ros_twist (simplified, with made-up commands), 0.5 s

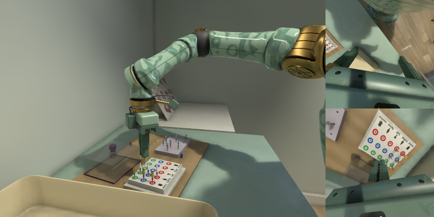R 456 -422 87, 0 0 -100, 0 100 0, 4. L 285 1 319, 0 0 -100, 0 100 0, 110. Base. Camera 611 65 335, -39 -89 -24, -92 40 0

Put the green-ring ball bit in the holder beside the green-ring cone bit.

right_twist: {linear: {x: 0.000, y: 0.000, z: -0.025}, angular: {x: 0.00, y: 0.00, z: 0.00}}
right_gripper: {position: 0.000}
left_twist: {linear: {x: 0.000, y: 0.000, z: 0.000}, angular: {x: 0.00, y: 0.00, z: 0.00}}
left_gripper: {position: 0.110}
cmd_vel: {linear: {x: 0.000, y: 0.000}, angular: {z: 0.000}}
